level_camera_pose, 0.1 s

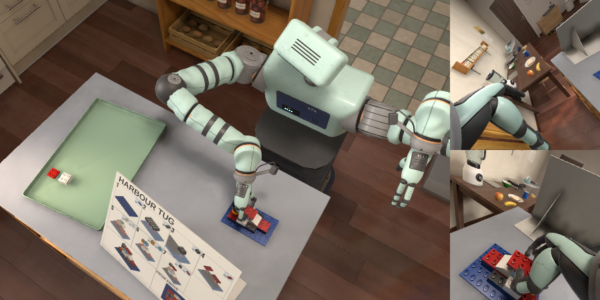R 77 1130 457, 28 95 -16, -50 0 -86, 16, tips 14 19 91, 14 58 91, 5 38 53. L 420 864 419, 0 100 0, 28 0 96, 81, tips 13 10 103, 18 -89 104, 3 -90 105. Base. Camera 1199, 0 86 51, 100 0 0
R519782364528595484450500414016t500500500i500500500m500500500 L605716355500600500528500596081t500500500i500500500m500500500 B500500500

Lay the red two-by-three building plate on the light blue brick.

R519782364528595484450500414001t500510496i502489495
